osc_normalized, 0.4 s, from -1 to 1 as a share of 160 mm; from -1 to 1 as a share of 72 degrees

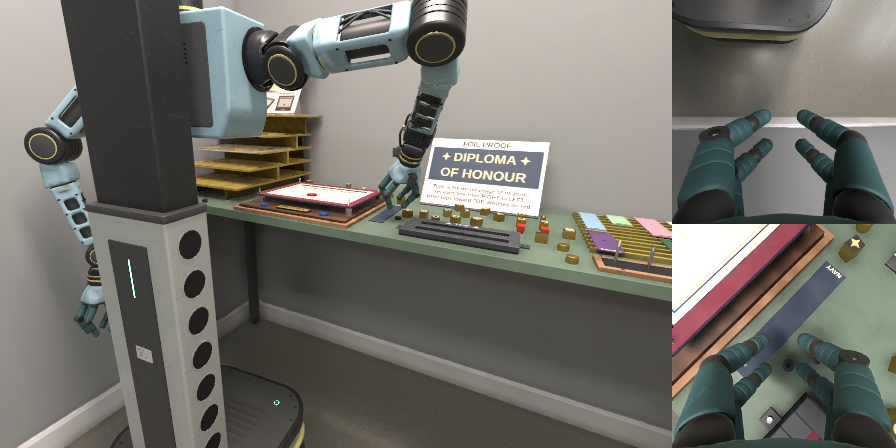R 387 -386 854, 36 31 -88, 64 -77 -1, 27, tips 18 -22 131, 19 22 131, -19 22 131, -19 -22 131. L -40 358 484, -19 0 -98, -98 0 19, 25, tips 18 21 131, 19 -21 131, -19 -21 131, -19 21 131. Base. Camera -582 -608 1074, 88 37 -29, 39 -92 2

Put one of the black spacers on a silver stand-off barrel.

[-0.002, 0.002, -0.004, 0.000, 0.000, 0.000, 0.51, 0.000, 0.000, 0.000, 0.000, 0.000, 0.000, 0.000, 0.000, 0.000, 0.000, 0.000, 0.000, 0.000, 0.000, 0.000, 0.000, 0.000, 0.000, 0.54, 0.000, 0.000, 0.000, 0.000, 0.000, 0.000, 0.000, 0.000, 0.000, 0.000, 0.000, 0.000, 0.000, 0.000, 0.000]
